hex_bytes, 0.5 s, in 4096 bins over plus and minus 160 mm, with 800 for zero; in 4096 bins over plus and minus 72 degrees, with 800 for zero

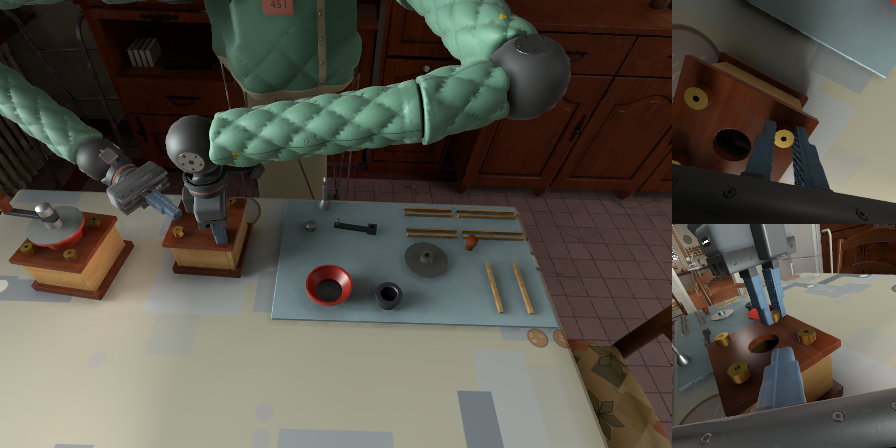R -306 605 553, 82 19 -53, -54 0 -84, 0. L -202 601 501, 0 100 0, 20 0 -98, 19. Base. Camera 716, 2 75 66, 100 -3 0

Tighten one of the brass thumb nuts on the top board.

800800800800800800FFB8007F8801800803E88EC4800800800
